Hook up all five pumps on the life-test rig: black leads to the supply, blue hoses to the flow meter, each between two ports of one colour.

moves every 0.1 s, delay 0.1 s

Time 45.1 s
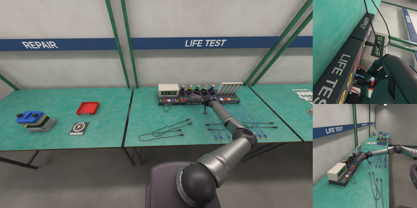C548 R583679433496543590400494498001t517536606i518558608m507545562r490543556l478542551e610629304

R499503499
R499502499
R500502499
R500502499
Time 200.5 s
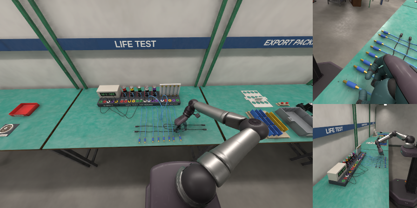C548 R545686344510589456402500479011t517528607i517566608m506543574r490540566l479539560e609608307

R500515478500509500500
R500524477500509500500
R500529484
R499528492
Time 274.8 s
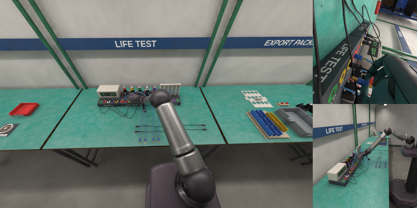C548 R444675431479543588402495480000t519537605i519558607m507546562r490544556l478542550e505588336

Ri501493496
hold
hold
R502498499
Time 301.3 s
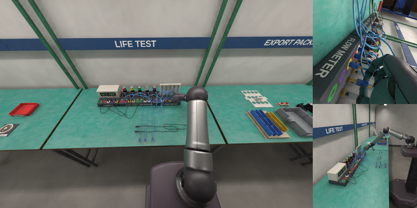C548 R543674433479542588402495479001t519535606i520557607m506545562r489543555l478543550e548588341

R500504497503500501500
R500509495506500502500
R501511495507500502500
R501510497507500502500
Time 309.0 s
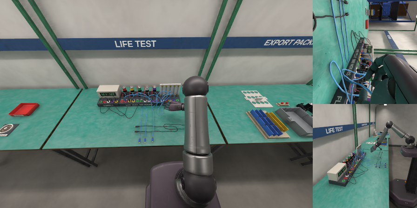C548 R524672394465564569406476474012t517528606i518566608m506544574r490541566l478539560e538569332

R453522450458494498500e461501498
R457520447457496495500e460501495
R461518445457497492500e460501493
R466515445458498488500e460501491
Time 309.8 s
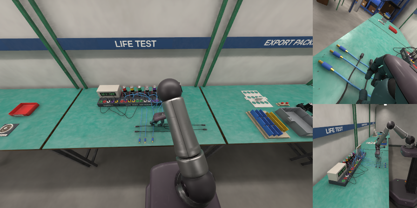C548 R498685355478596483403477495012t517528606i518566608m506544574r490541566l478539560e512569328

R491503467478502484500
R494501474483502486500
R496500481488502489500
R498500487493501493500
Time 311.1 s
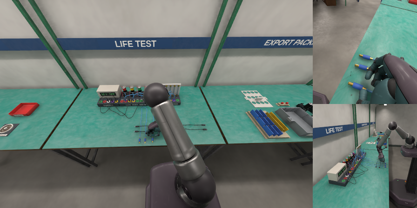C548 R493691336499589455400500503012t517528606i518566608m506544574r490541566l478539560e499571324

R500521498500501500500
R500512499
hold
Rt500504501i500496501
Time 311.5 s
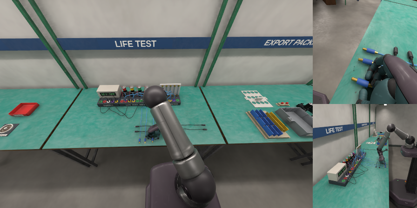C548 R492698335498589455400500503011t518529606i518566607m506544574r490541566l478539560e498576327

hold
hold
Rt499504500i500495500
Rt499504500i500495500
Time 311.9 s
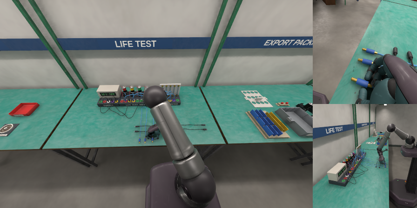C548 R492698335498589455400500503010t518530606i518564608m506544574r490541566l478539560e498576327

Ri500495500
R502504498500500500500t499499500i500495500
Ri500495500
hold
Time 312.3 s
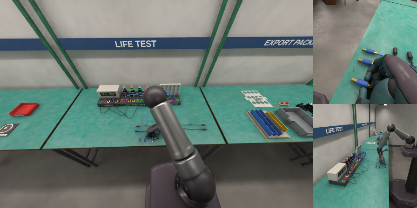C548 R492698335498589455400499503008t518531606i518562608m506544574r490541566l478539560e498576327

Rt500504499i501497499
Rt500512495i502489494m500500497r500500498l501500498
Rt501520491i503483490r500500497
Rt501520490i503483490m500500497l501500497
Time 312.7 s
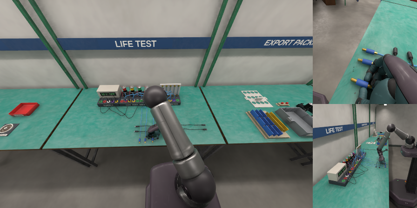C548 R492698335498589455400499503004t519532605i519558606m506544574r490541565l478539559e498576327

Rt501519491m500500497r500500497
Ri502483490m500500497r500500497l501500497
Rt501519490m500500497
Ri503483489m500500497r500500497l500501498
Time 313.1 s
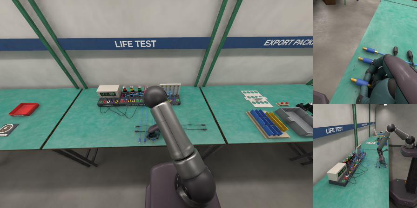C548 R492698335498589455400500504001t519535605i519557606m506544569r490540562l479539556e498577327

Rm500500497l500500498
R500501499
R500496499m500500497r500501497l500501498
R500488499
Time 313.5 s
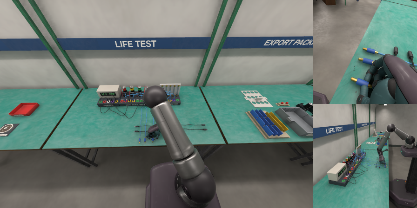C548 R492698335498589455400499503000t519535605i519557606m506544566r490540559l479539554e498577327

R500476499
R501465499t501514492i503486492m500501498r500501498l500501498
R501457499t501510495i502490495m500501498
R502454499t500506496i501493496
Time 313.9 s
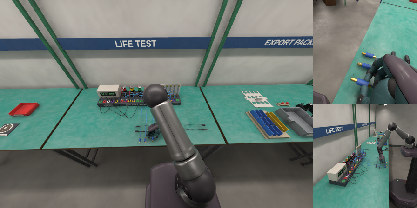C548 R492692335498589455400500503000t518536605i519557607m506544563r490541557l478541552e499571324

R502465499r500502499l500501500
R501481499
hold
hold
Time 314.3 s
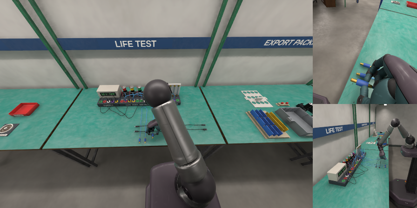C548 R493679335498589455400500503001t518535605i519557607m506545562r490543555l478542551e500562317

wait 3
R501500499
R502500499
hold
hold
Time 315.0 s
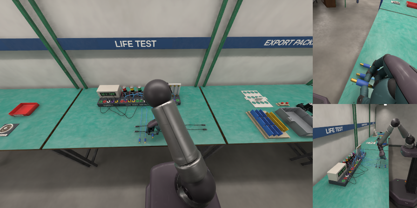C548 R493679335498589455400500503001t518535605i519557607m506545562r490544555l478542551e500562317

hold
R502491506508499500500
R502483514515498500500
R503478522521498501500
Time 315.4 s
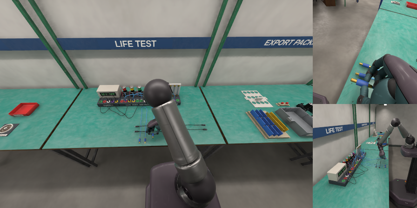C548 R493678336499591459400500503001t518535605i519557607m506545562r490544555l478542551e501561316

R504479525522498501500
R504482528522498501500
R505484531522498501500
R505486534522498501500
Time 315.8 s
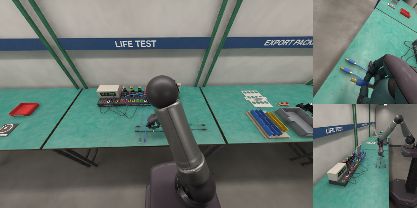C548 R494672346499599484400499500001t518535605i519557607m506545562r490544555l478542551e503553309

R506487536522498501500
R506489537522498502500
R506492539522498502500
R506494541522498502500
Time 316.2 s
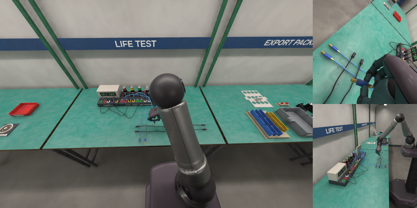C548 R496668360497599510400498497001t518535605i519557607m506545562r490544555l478542551e506550306

R506496543522498502500
R506498544522498502500
R506500545523498503500
R506501546523498503500
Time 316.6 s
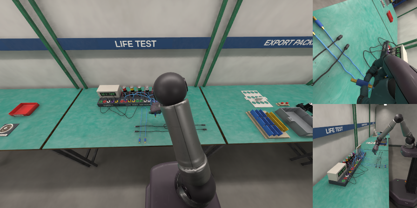C548 R498666377495593535400497494001t518535605i519557607m506545562r490544555l478542551e509551309

R506502547523497503500
R506504547522498503500t501509496i502491495m500500501r499500501
R505505548522498503500t501511494i502489493
R505507548522498504500t502514493i503487492
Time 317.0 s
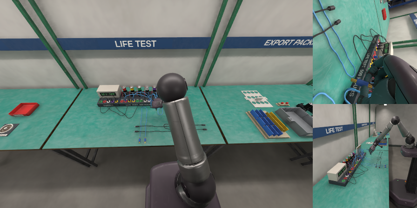C548 R499667394491580559401496490001t518535605i519557607m506545562r490543556l478542551e512556316

R504508549522498504500t502515492i503485491
R504509549522498504500t502517490i503484489
R503510549522498504500t502518489i504483488e506538531
R503510547522498504500t503520488i504481487
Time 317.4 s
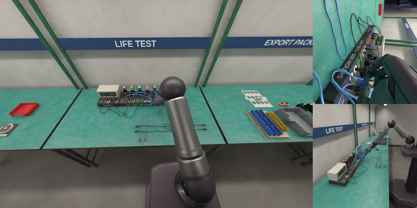C548 R500669413486562577401495486001t518535605i519557607m506545563r489543556l478542551e514566327

R502511545521498504500
R501510538515498503500
R500508530508499502500
R501504518
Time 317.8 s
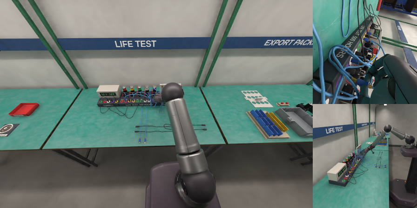C548 R501673428482544588402495483000t518536605i519557607m506545563r489543556l478542551e517580336

Rt501517491i503484491m500500499r500500499
R501500501501500500500t500512494i502488494l500500499
Rt500509496i502491496
Rt501510495i500490495
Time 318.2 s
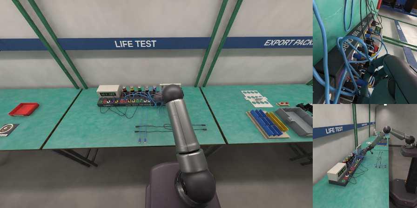C548 R501674432482542589402494482000t517535606i522556608m506545562r490543555l478542550e518584338

Rl501500500
hold
hold
hold
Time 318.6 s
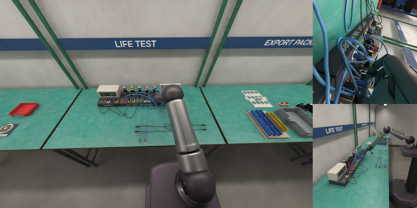C548 R501674432482542589402495482001t517535606i518557608m506545562r490543555l478542550e518584338

R501503498503500501500
R501507497505500501500
R502510496506500502500
R502508497506500501500
hold
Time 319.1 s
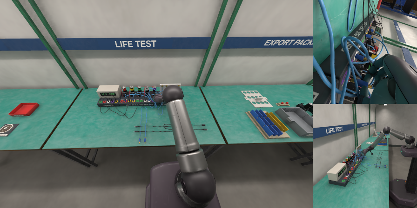C548 R501676431481538591402494482001t517535606i518557608m506545562r490543555l478542550e519586339

R501501498
hold
hold
hold
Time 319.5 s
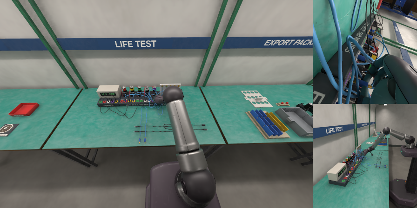C548 R501677431481534592402495482001t517535606i518557608m506545562r490543555l478542550e519587340

hold
hold
hold
hold
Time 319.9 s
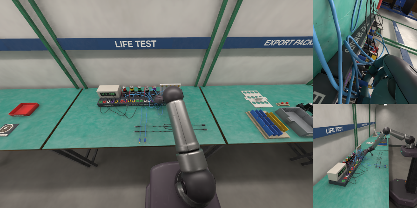C548 R501677431481535592402495482001t517535606i518557608m506545562r490543555l478542550e519587340

R501501499
R501503499
R501503499
R501503499
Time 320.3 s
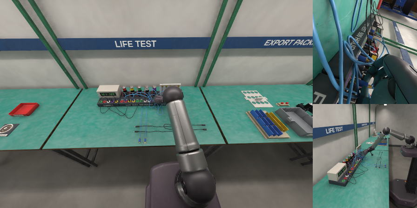C548 R501677431481535592402495482001t517535606i518557608m506545562r490543555l478542550e519588340

R501502500
R500503500
R500503499
R500503499
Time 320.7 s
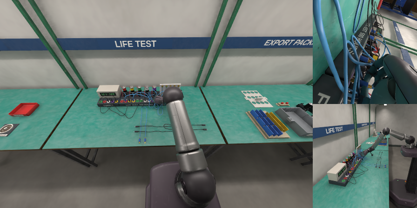C548 R501679431481535592402495482001t517535606i518557608m506545562r490543555l478542550e519589341

R501503499t502512494i502489494m500500501
R501504499t502514493i503487493
Rt502516491i503485491
Rt503518490i504483489
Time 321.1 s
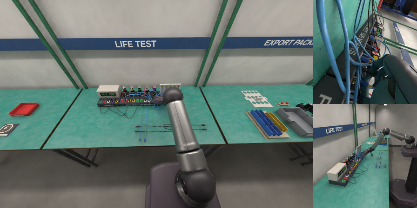C548 R501679431481534592402495482001t517535606i518557608m506545563r490543555l478542550e519589341

Rt504519489i504482488
Rt504521487i504480486
hold
Rt504524484i505478483r500500501l500499501
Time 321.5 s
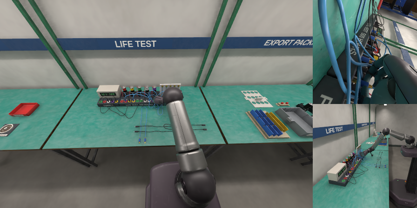C548 R501680431481534592402495482000t516536606i519557608m506545563r490543555l478542550e519589341

R502506499t505526481i505475480
R503509499i506475480
R505512498t506526481
R506514498500500500500t506526481
